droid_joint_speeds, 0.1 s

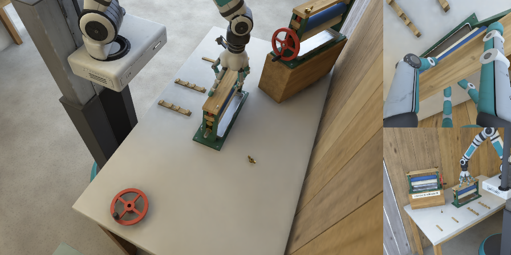R joints -24 21 122 0 37 23, 455 179 218, -2 0 -100, 100 1 -2, 57, tips 0 -44 147, 105 -35 136, 18 27 146, -18 27 146, -105 -35 136. Torso joints 790. Base. Camera 665 -555 928, -27 53 -80, 89 46 0

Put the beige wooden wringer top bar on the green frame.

[0.01, -0.01, -0.01, 0.00, 0.02, -0.01, 0.63, 0.000, -0.022, -0.001, 0.000, 0.000, 0.000, 0.010, 0.016, 0.001, -0.011, 0.016, 0.001, 0.000, 0.000, 0.000, 0.000, 0.000, 0.000, 0.00]
